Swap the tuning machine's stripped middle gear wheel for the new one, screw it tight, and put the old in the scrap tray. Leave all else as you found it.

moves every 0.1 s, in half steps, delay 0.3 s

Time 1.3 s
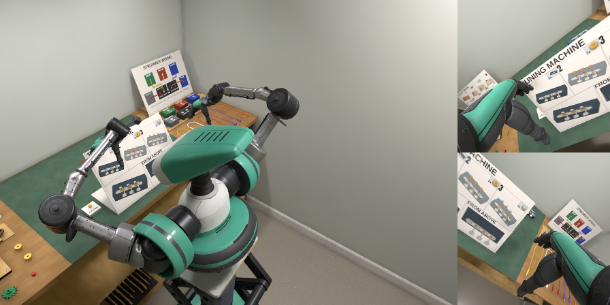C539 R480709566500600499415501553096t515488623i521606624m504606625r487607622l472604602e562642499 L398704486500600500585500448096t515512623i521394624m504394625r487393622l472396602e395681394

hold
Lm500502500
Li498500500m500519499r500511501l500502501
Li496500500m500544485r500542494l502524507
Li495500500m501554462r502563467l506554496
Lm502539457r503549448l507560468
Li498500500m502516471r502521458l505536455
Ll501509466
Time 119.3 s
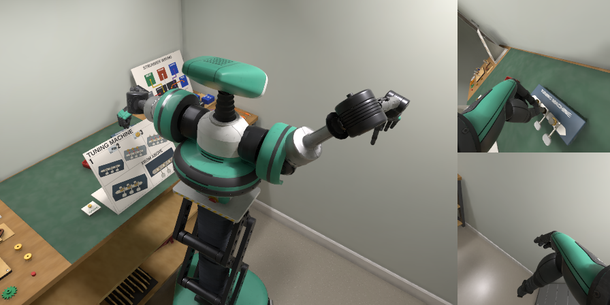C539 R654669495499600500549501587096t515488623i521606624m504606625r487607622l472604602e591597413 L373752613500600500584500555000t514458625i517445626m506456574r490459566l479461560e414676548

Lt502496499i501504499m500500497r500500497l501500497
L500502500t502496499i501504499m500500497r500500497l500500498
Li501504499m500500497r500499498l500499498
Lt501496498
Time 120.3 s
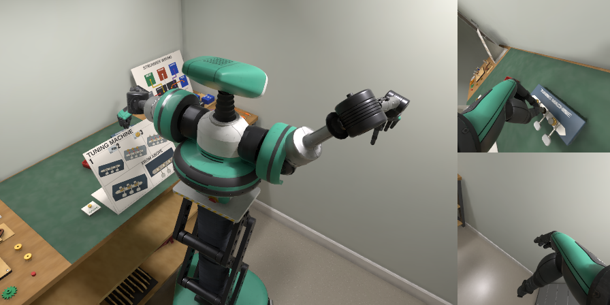C539 R654669495499600500549501587096t515488623i521606624m504606625r487607622l472604602e591597413 L373753613500600500584500555000t514457624i517446626m506456568r490459560l479460555e415676548

Lt500509500i499492500m500500503
Li499497500
Lr500499501l500500501
hold
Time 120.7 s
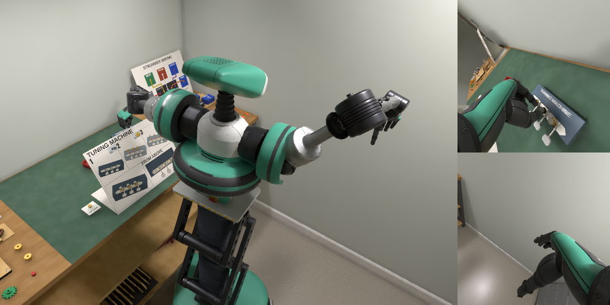C539 R654669495499600500549501587096t515488623i521606624m504606625r487607622l472604602e591597413 L373753613500600500584500555007t515469624i516437626m506456573r491461564l479461559e415676548

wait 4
L501508502
L501518502t500499501
L503522503
L501520502
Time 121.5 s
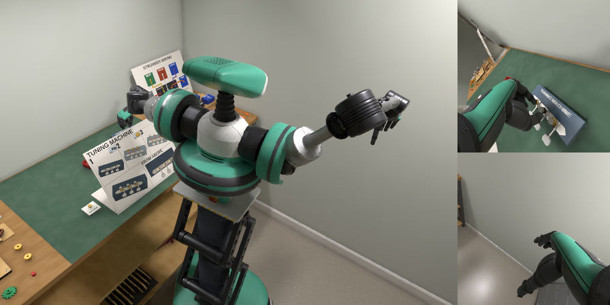C539 R654669495499600500549501587096t515488623i521606624m504606625r487607622l472604602e591597413 L373753613500600500584500555009t515471624i515436626m506456574r491460566l479461560e415677549

hold
L500504500
hold
hold
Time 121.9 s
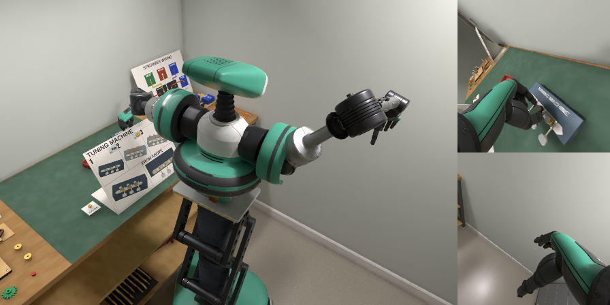C539 R654669495499600500549501587096t515488623i521606624m504606625r487607622l472604602e591597413 L374757613500600500584500555009t515470625i515436626m506456574r491460566l479461560e418679550

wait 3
L498500501
hold
hold
L500500500
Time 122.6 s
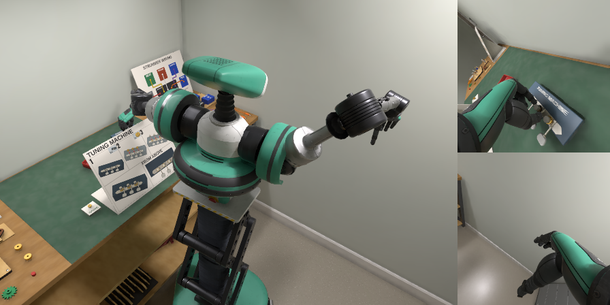C539 R654669495499600500549501587096t515488623i521606624m504606625r487607622l472604602e591597413 L374757613500600500584500555008t515470625i515436626m506456574r491460566l479461560e418680550

hold
L500500500500502500500
L500500500500506500500
L497500499500524500500
L498498501500554500500
L497498499499574498500
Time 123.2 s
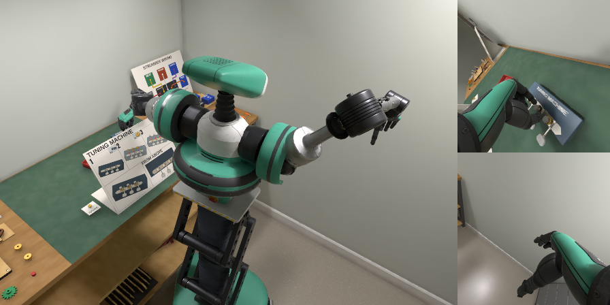C539 R654669495499600500549501587096t515488623i521606624m504606625r487607622l472604602e591597413 L373758614500600500584500554008t515470625i515436626m506456574r491460566l479461560e418679550

L501498497499590498500
L501498497499602498500
L501498497499610498500
L501498497500612496500
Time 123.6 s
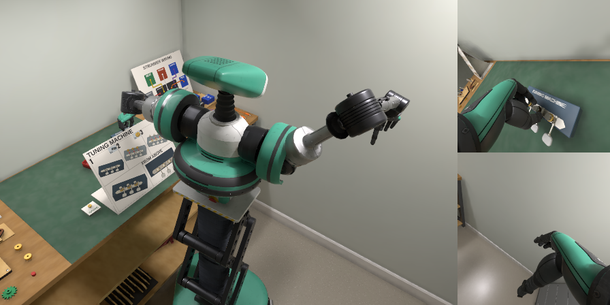C539 R654669495499600500549501587096t515488623i521606624m504606625r487607622l472604602e591597413 L373758614499600500597501524008t515470625i515436626m506456574r491460566l479461560e408673543

L502498499500606496500
L499498498501598497500
L497500499502580499500
L496498502502552499500
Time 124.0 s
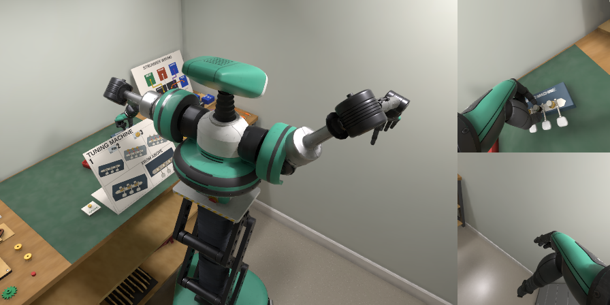C539 R654669495499600500549501587096t515488623i521606624m504606625r487607622l472604602e591597413 L373757613500600500581500441008t515470625i515436626m506456574r491460566l479461560e399653534

L497498503500528500500
L499498503500518500500
Re501500502 L498498501502516499500e499502498
Re498500501 L496496500502516499500e493508490
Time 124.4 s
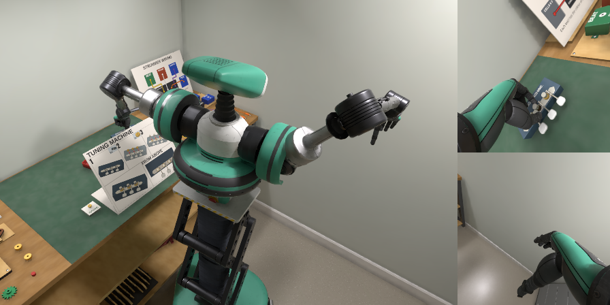C539 R654668495499600500549501587096t515488623i521606624m504606625r487607622l472604602e591597413 L373758613500600500545500411008t515470625i515436626m506456574r491460566l479461560e399650534

L496498502500518500500
L497500499498518501500
L501500502499518498500
L503500501499518498500
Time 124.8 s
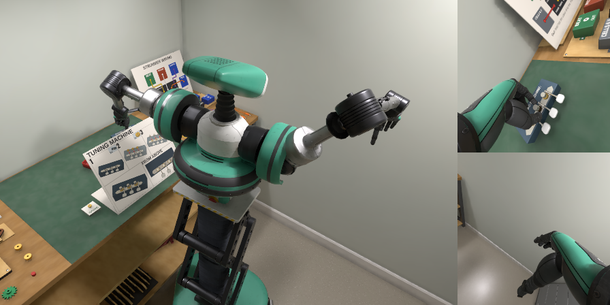C539 R654669495499600500549501587096t515488623i521606624m504606625r487607622l472604602e591597413 L373757613499600500533501406008t515470625i515436626m506456574r491460566l479461560e398651532

L503500501500520500500
L502500499500518500500
L500498500500518500500
L500498500500514500500
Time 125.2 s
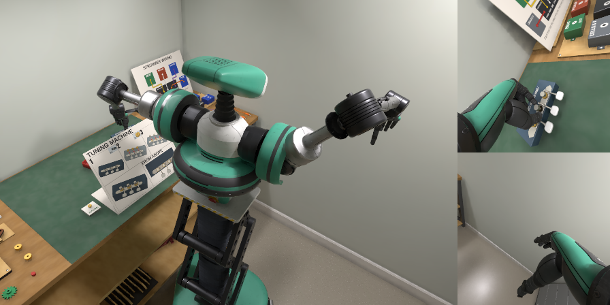C539 R654668495499600500549501587096t515488623i521606624m504606625r487607622l472604602e591597413 L373757613500600500522500402008t515470625i515436626m506456574r491460566l479461560e397654529

hold
hold
L500500500500498500500t500498500i500501500
L501498502t500494500i501505500
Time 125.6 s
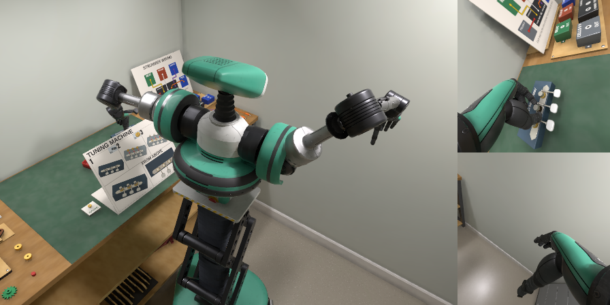C539 R654668495499600500549501587096t515488623i521606624m504606625r487607622l472604602e591597413 L373757613500600500509500400008t515470625i515436626m506456574r491460566l479461560e396657528

L500498500500496500500
L500498500500496500500t500494500i500505500
L500498500500494500500t500498500i500501500
L500500500500492500500t500494498i500506498l500500499
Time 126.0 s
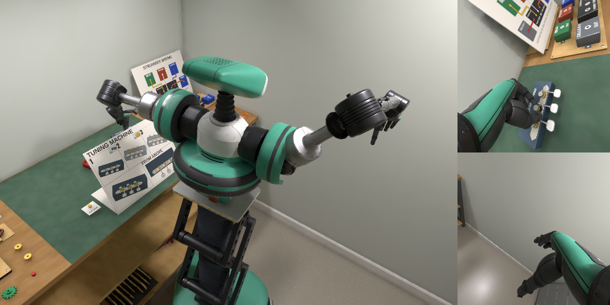C539 R654669495499600500549501587096t515488623i521606624m504606625r487607622l472604602e591597413 L373757613500600500510500401003t515466625i516439626m506456574r491460566l479461560e396656528

L499500498500486500500t501489496i502511496m500500497r499500497l501500497
L499500498500480500500t501486495i502514495
L500500500501478502500t501487495m500500497r500500497l501500497
L500498500501478502500m500500497r500500497l501500497e506482515
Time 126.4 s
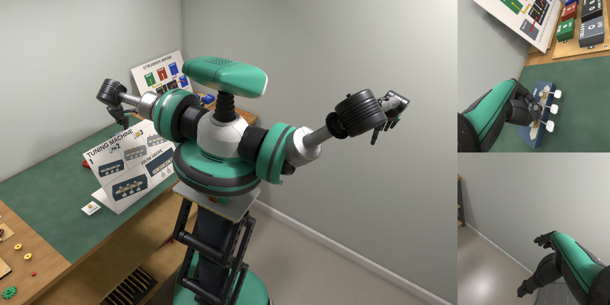C539 R654669495499600500549501587096t515488623i521606624m504606625r487607622l472604602e591597413 L373757613500600500516500401001t515464625i516440626m506456574r491460565l479461559e396655529

L499498498500478500500m500500497
L499500498499476498500m500500497r500500497l500500498e510486513
L501500497499476498500
L501500497500476500500t503488496m500500497r500499497l500499498
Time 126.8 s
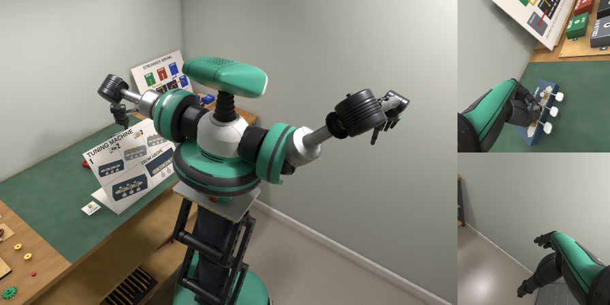C539 R654669495499600499549501587096t515488623i521606624m504606625r487607622l472604602e591597413 L373757613499600500529500404000t514463624i516441625m507456570r490460562l479461556e397652531

L500500500500476500500
L499500498500464500500t505488496m500500497l500499498
L499500498500432500500
L500500500501402502500t506488496m500499498r500499499l500499499
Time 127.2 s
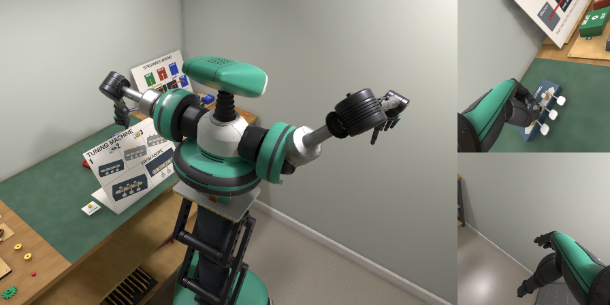C539 R654668496499600499549501587096t515488623i521606624m504606625r487607622l472604602e591597413 L373757614500600500544500410000t513463624i516441625m507456567r490460559l479460553e398651533

L503498501501390502500
L503500501499388503500
L504500505500388500500t507487496i502510496m500500499r499499499
L504500505500396500500
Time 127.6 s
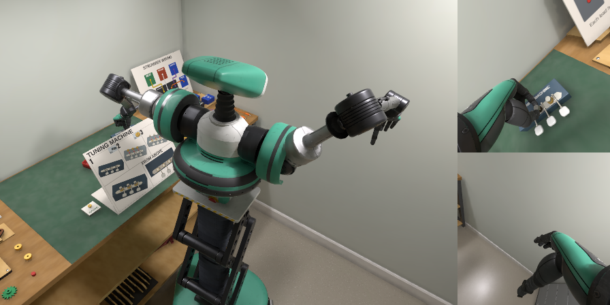C539 R654668495499600500549501587096t515488623i521606624m504606625r487607622l472604602e591597413 L373757613500600501585500447000t512463624i516442625m507455564r490459557l478459551e400656535

L504500505500410500500
L505500507500424500500t511488496i501508497r500499500
L505500507499436498500t507489497i501509497
L506500504499460498500
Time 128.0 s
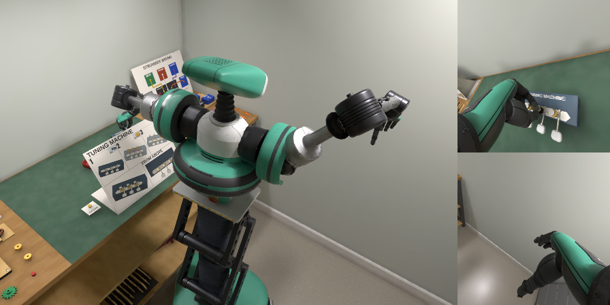C539 R654668495499600500549501587096t515488623i521606624m504606625r487607622l472604602e591597413 L372757613499600501599500513000t509463623i517444624m507455563r490458556l478459551e405669541

hold
hold
hold
L503482507
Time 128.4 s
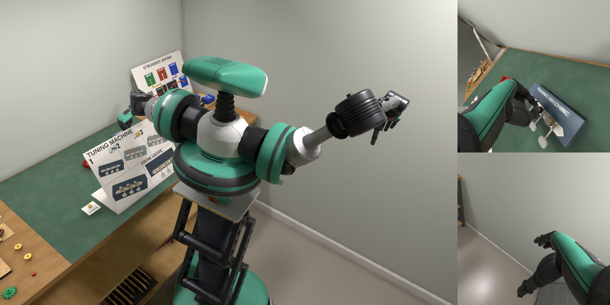C539 R654668495499600500549501587096t515488623i521606624m504606625r487607622l472604602e591597413 L373758613500600500584500555000t508458622i516444624m507455563r490457556l478459551e418679550

L503470507
L503474507
hold
Lt504494498i501507497
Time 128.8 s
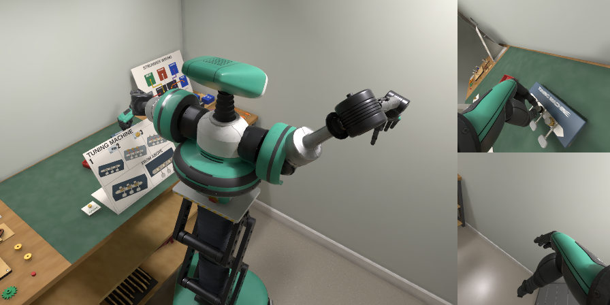C539 R654668495499600500549501587096t515488623i521606624m504606625r487607622l472604602e591597413 L373755613499600500583501555000t510456622i516445624m507455562r490457556l478459551e417678550

L500498500t503502503i499499502m499501512r500503510l501502508
hold
Lt503500501i500501501
L500500500t502509500i499493500
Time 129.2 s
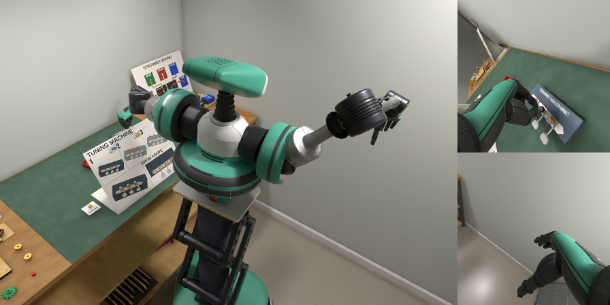C539 R654669495499600499549501587096t515488623i521606624m504606625r487607622l472604602e591597413 L374753614500600500583500555000t512456622i517447624m507455562r490457556l478459551e416677550

Lt501511500i499491500l500500501
hold
hold
hold
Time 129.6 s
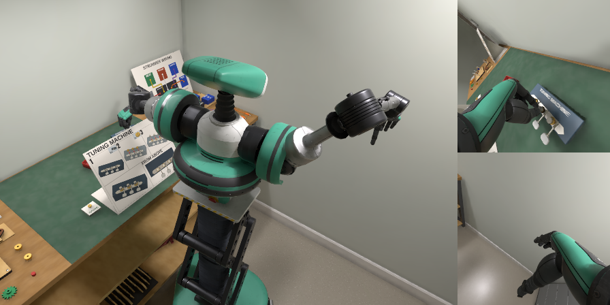C539 R654669495499600500549501587096t515488623i521606624m504606625r487607622l472604602e591597413 L374753613500600500583500555000t514460624i516445626m506456574r490460566l479461559e416677549

hold
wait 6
L499508498
L499516498
L500520500
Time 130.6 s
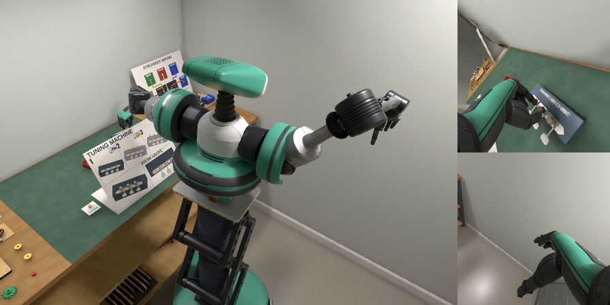C539 R654669495499600500549501587096t515488623i521606624m504606625r487607622l472604602e591597413 L373753613500600500583500555008t515470625i515437626m506456575r490460566l479461560e416677549

L500518500
L500510500
hold
hold
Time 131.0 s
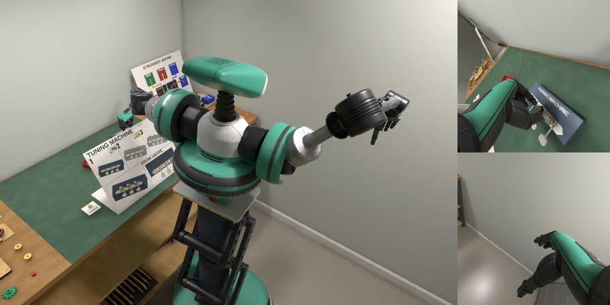C539 R654668495499600500549501587096t515488623i521606624m504606625r487607622l472604602e591597413 L373757613500600500583500555008t515470625i515437626m506456575r490460566l479461560e418679550

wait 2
Le500510496
hold
Le501518493
hold
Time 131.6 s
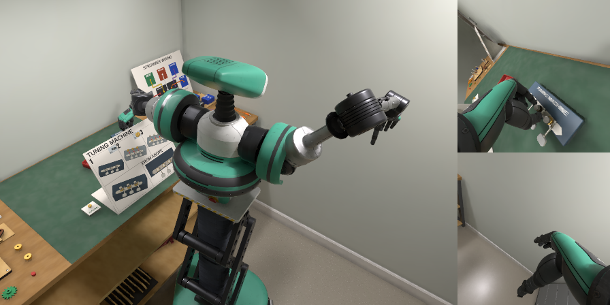C539 R654669495499600500549501587096t515488623i521606624m504606625r487607622l472604602e591597413 L373757613500600500583500555008t515470625i515437626m506456575r490460566l479461560e419680550

Le504518494
Le507518495
hold
Le509516496
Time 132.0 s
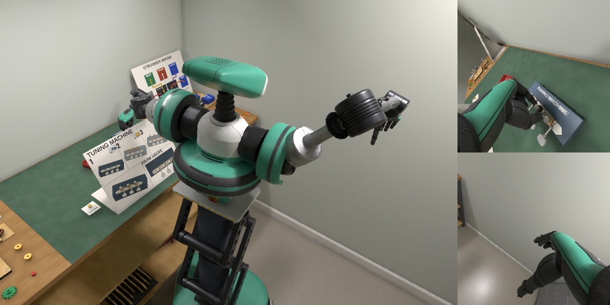C539 R654669495499600500549501587096t515488623i521606624m504606625r487607622l472604602e591597413 L373757613500600500584500555008t515470625i515437626m506456575r490460566l479461560e419683549

L501500502
Le514520498
hold
Le512518497
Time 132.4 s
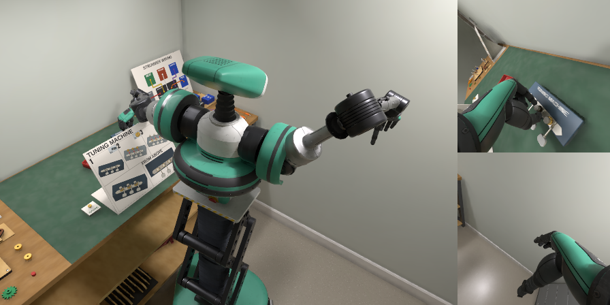C539 R654668495499600500549501587096t515488623i521606624m504606625r487607622l472604602e591597413 L373757613500600500584500555008t515470625i515437626m506456575r490460566l479461560e420686549

L498498501e516516497
L500500500500502500500e510514493
L500500500501508502500e494514485
L500502500500530500500e476532456
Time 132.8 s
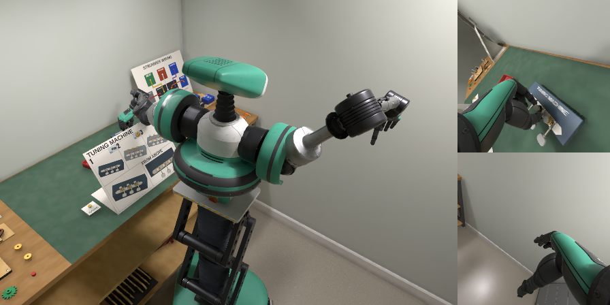C539 R654669495499600500549501587096t515488623i521606624m504606625r487607622l472604602e591597413 L373757613500600500584500555008t515470625i515437626m506456575r490460566l479461560e423689549

L500500500500556500500e466552426
L499498498500572500500e462554412
L499506492498586501500
L493504499500490500500 B500500500
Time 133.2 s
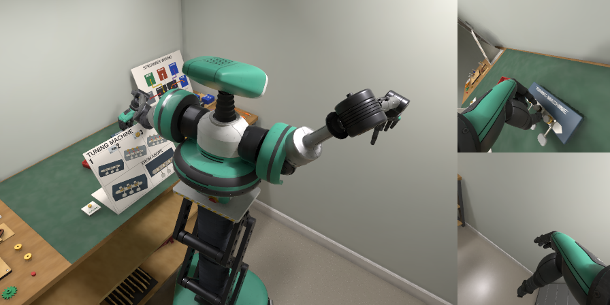C539 R654669495499600499549501587096t515488623i521606624m504606625r487607622l472604602e591597413 L374758614500600500588500547008t515470625i515437626m506456575r490460566l479461560e422693545

hold
L497506503499496498500
L502512504
hold
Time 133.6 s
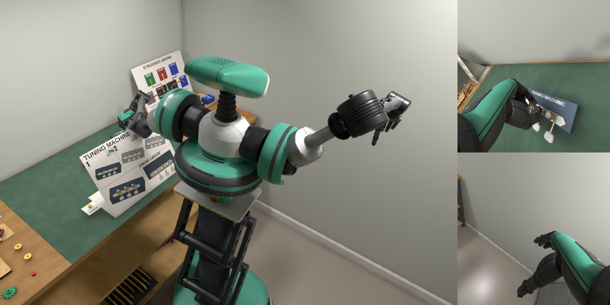C539 R655669495499600500549501587096t515488623i521606624m504606625r487607622l472604602e591597413 L373755614499600501596501527008t515470625i515437626m506456575r490460566l479461560e418698537

L496506506 B500500500
L496506506e494492501
L498508505500500500500e486488497
Le485488496
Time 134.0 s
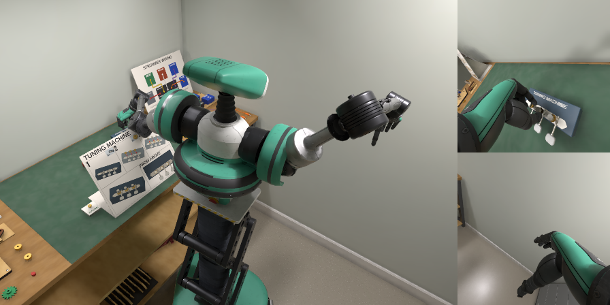C539 R654669494499600500549501587096t515488623i521606624m504606625r487607622l472604602e591597413 L373755614500600502596500528008t515470625i515437626m506456575r490460566l479461560e418698538

hold
hold
hold
R504500498
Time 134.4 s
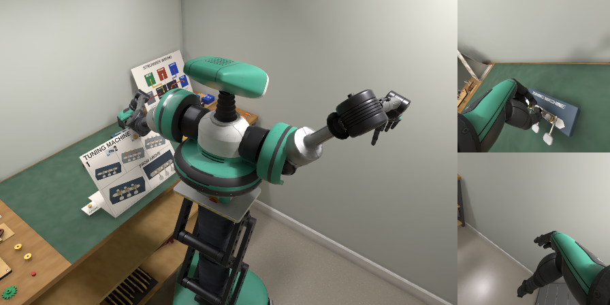C539 R654669496499600499549501587096t515488623i521606624m504606625r487607622l472604602e591597413 L373756615499600501596500528008t515470625i515437626m506456575r490460566l479461560e416696538

hold
L501500502e489486500
Le478472501
Le475464502
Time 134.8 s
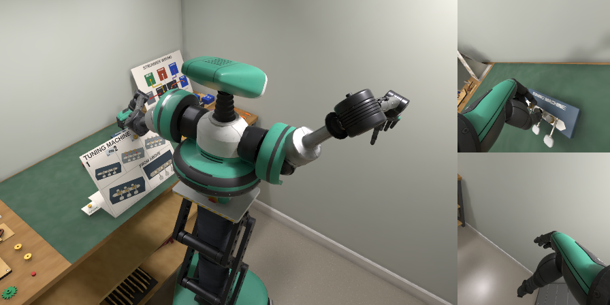C539 R654668495499600500549501587096t515488623i521606624m504606625r487607622l472604602e591597413 L372755614500600502596500528008t515470625i515437626m506456575r490460566l479461560e416695538

Le477464503
Le481462506
L502500499e483464507
Le488464507
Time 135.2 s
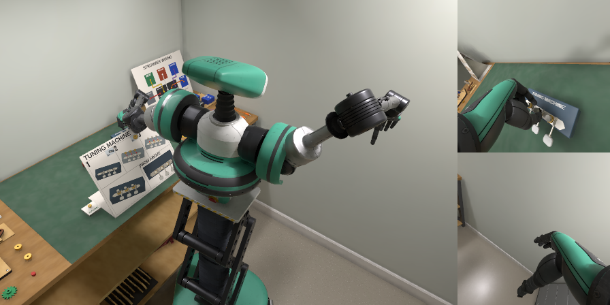C539 R654668495499600500549501587096t515488623i521606624m504606625r487607622l472604602e591597413 L372756615499600502596500528008t515470625i515437626m506456575r490460566l479461560e411689538

Le491466510
Le493466509
Le495472513
Le496474511
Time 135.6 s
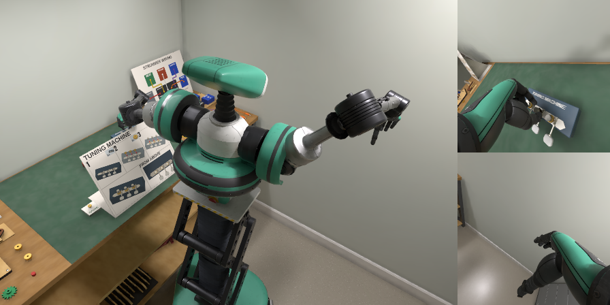C539 R654668495499600500549501587096t515488623i521606624m504606625r487607622l472604602e591597413 L373756615499600502596500528008t515470625i515437626m506456575r490460566l479461560e409683539

Le498476510
Le500478509
hold
hold
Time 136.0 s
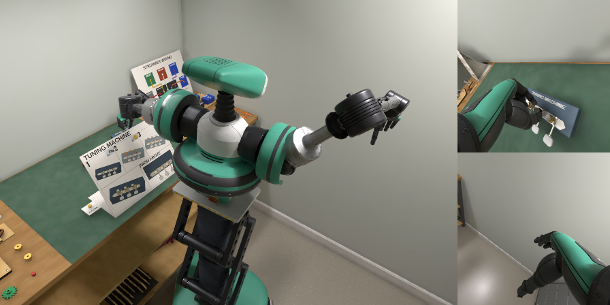C539 R654668495499600500549501587096t515488623i521606624m504606625r487607622l472604602e591597413 L372756615499600502596500528008t515470625i515437626m506456575r490460566l479461560e408677541

hold
L502500495497512499500t500504500i500496500
L504502489496524500500t500505500i500495500
L505500491497532499500
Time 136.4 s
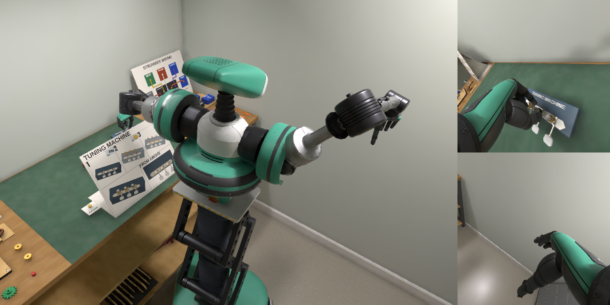C539 R654668495499600500549501587096t515488623i521606624m504606625r487607622l472604602e591597413 L373755615499600502596500528008t515470625i515437626m506456575r490460566l479461560e408674542

L503500497500536500500
L499500498500538500500
L501502497498536501500
L500502500501536502500
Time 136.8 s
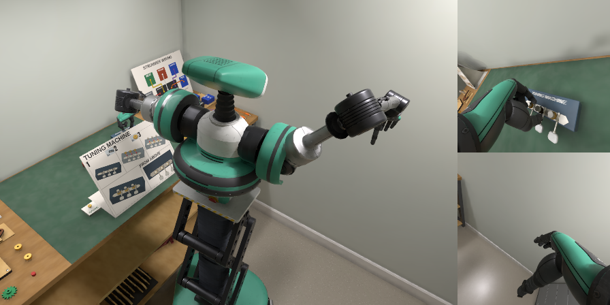C539 R654668495499600500549501587096t515488623i521606624m504606625r487607622l472604602e591597413 L373756613500600500599500511015t515474625i516433626m506456575r490460566l479461560e404668539

L500500500501538502500
L500500500500538500500
L500500500500536500500
L499500498500536500500
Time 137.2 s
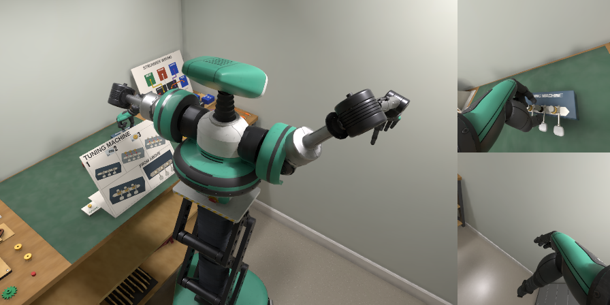C539 R654668495499600500549501587096t515488623i521606624m504606625r487607622l472604602e591597413 L373756613498600500599502487015t515474625i516432626m506456575r490460566l479461560e402663537

L499500498501536502500
L499502498501536502500
L500502500503536501500
L500502500503536503500
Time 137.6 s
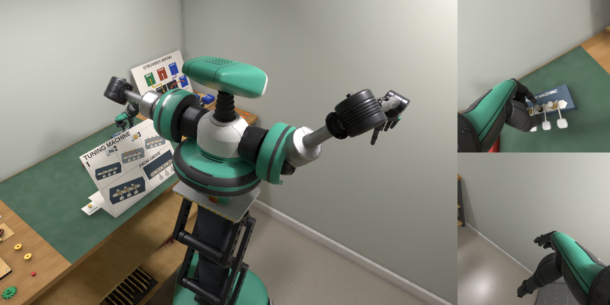C539 R654668495499600500549501587096t515488623i521606624m504606625r487607622l472604602e591597413 L373756613498600501591502458015t515474625i516432626m506456575r490460566l479461560e400654536

L502504499504534505500
L502504499503522503500
hold
hold
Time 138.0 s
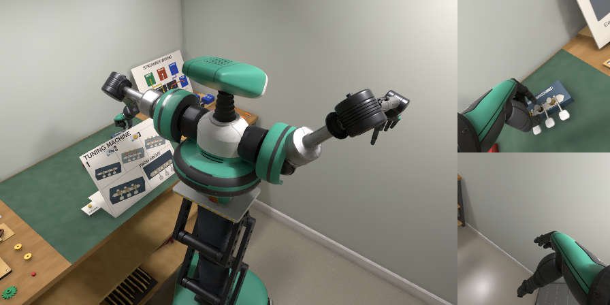C539 R654668495499600500549501587096t515488623i521606624m504606625r487607622l472604602e591597413 L373757613496600503576505436015t515474625i516432626m506456575r490460566l479461560e400651535

hold
hold
L500504500
L500510500
L498514501
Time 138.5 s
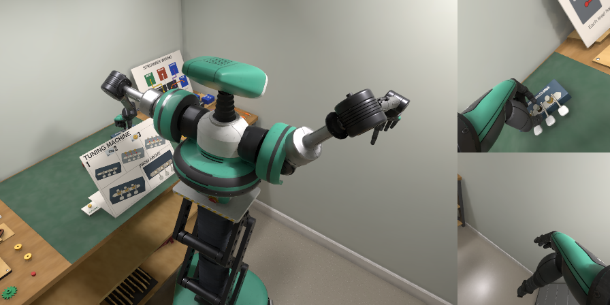C539 R654668495499600500549501587096t515488623i521606624m504606625r487607622l472604602e591597413 L373757613495600505572507431015t515474625i516432626m506456575r490460566l479461560e400650535

L498512501
hold
L500502500
hold
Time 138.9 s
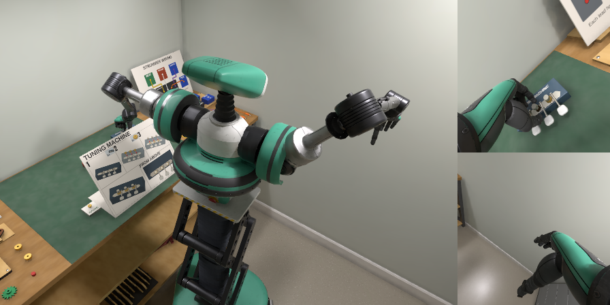C539 R654668495499600500549501587096t515488623i521606624m504606625r487607622l472604602e591597413 L373760613495600505572507431015t515474625i516432626m506456575r490460566l479461560e400652535

hold
Lt500495500i499504500
Lt500493500i500506500
Li500507500
Lt500494500i501508500
Lt500495500i501508500
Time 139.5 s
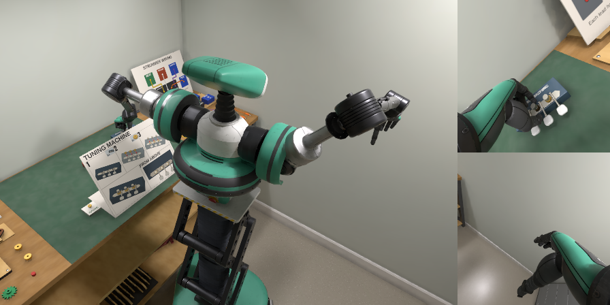C539 R654668495499600500549501587096t515488623i521606624m504606625r487607622l472604602e591597413 L373760613495600505572507431012t515472625i515434626m506456574r490460566l479461560e400653535

Lt500497500
Lt500495498i501509497m500500499l500500499
Lt501491496i502513495m500500497r500500497l500500497
Lt502486495i503516494
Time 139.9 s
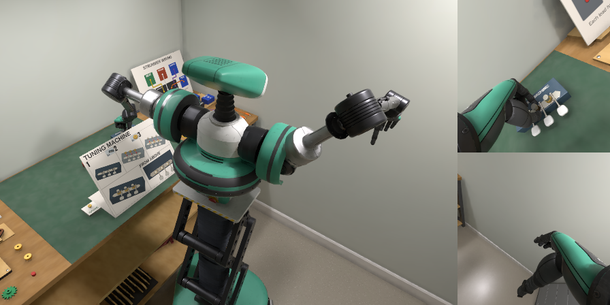C539 R654668495499600500549501587096t515488623i521606624m504606625r487607622l472604602e591597413 L373760613495600505572507431004t515467625i515438627m506456574r490460566l479461560e400653535

Lm500500497r500500497l501499497
Lt501487496m500500497r500500497l501499498
Lm500500497r500500497l501499498
Lm500500497r500500497l500500498
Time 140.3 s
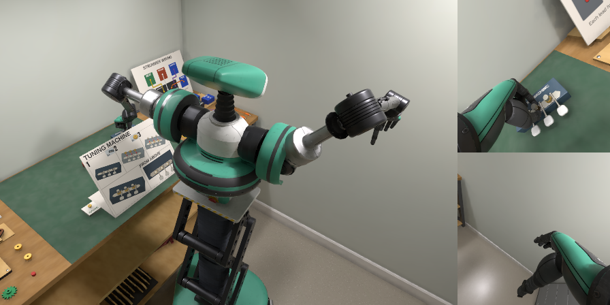C539 R654668495499600500549501587096t515488623i521606624m504606625r487607622l472604602e591597413 L373760613495600505572507431002t515466624i516440626m506456572r490460564l478461557e400653535

hold
L503498501500498500500m500500497r500499497l500500498
L503496501500496500500
L502494499500494500500m500500497r500499498l500499498
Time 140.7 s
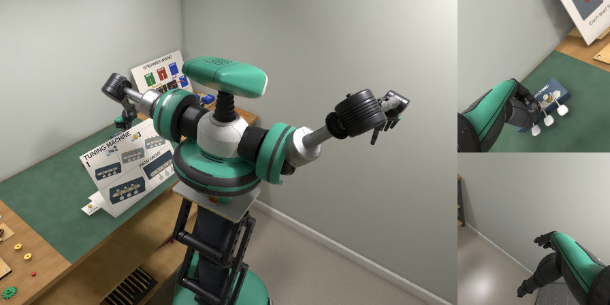C539 R654668495499600500549501587096t515488623i521606624m504606625r487607622l472604602e591597413 L373760613495600505572507431002t515466624i516440626m506456568r490460560l479460554e400653535

L502492499500492500500
L502490499500490500500t502487496m500499497r500499499
L502492499500490500500
hold
